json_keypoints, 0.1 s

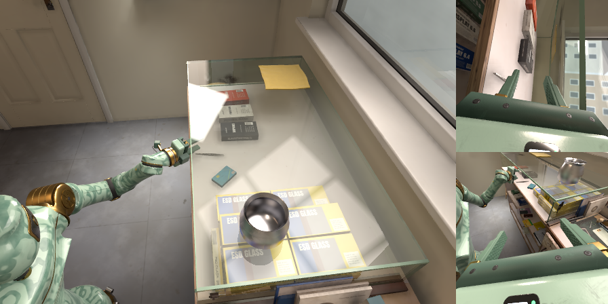R 421 -202 971, 44 81 -40, 90 -35 28, 110. L 638 510 831, 78 60 -16, 27 -9 96, 50. Camera 653 -276 1606, 9 68 -73, 99 -12 1
{"right": {"points": [369.1, -299.0, 1019.2, 363.1, -179.8, 953.0, 479.6, -224.9, 988.8]}, "left": {"points": [543.7, 438.1, 849.8, 647.1, 506.9, 864.3, 628.2, 513.4, 796.7]}}

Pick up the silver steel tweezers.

{"right": {"points": [369.5, -298.9, 1018.9, 363.5, -179.7, 952.7, 480.0, -224.9, 988.5]}, "left": {"points": [534.6, 436.2, 852.3, 639.6, 502.9, 865.0, 619.5, 510.3, 797.9]}}
